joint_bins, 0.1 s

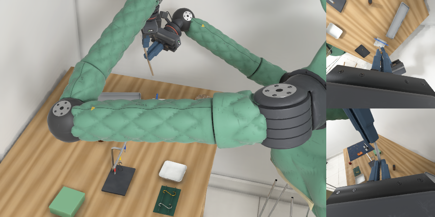R joints 40 14 -34 97 -87 76 -50, 753 119 1129, -18 93 -33, 98 19 1, 7. L joints 72 42 -62 115 75 -101 130, 742 142 1197, 20 -8 -98, 88 -42 21, 4. Torso joints 809. Camera -389 1003 2053, 60 -50 -63, -63 -78 3

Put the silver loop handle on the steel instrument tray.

128 128 128 128 128 128 128 0 128 128 128 127 129 128 127 3 128
